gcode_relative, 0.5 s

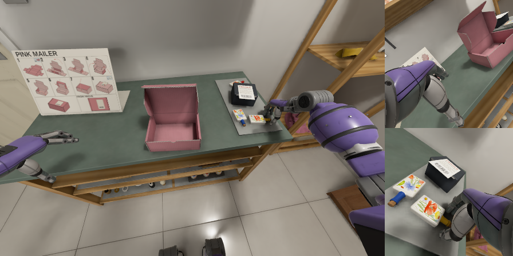R 560 -449 783, 1 3 -100, 100 -8 0, 48, tips 15 14 124, 21 76 126, 4 79 125, -13 74 121. L 402 340 905, 25 -8 -97, -91 32 -26, 96, tips 15 12 123, 21 -105 124, 4 -106 125, -12 -107 122. Base. Head -9 52. Camera 173 -11 1268, 61 -9 -78, -15 -99 0

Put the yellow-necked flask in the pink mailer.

T1 G91 G1 X3.0 Y39.3 Z37.5 A-18.0 B1.5 C-0.2 S70.2
T1 M100 (thumb) -0.2 -4.9 0.1
T1 M100 (index) 0.0 9.8 -1.0
T1 M100 (middle) 0.0 5.2 0.1
T1 M100 (ring) 0.0 10.2 0.1
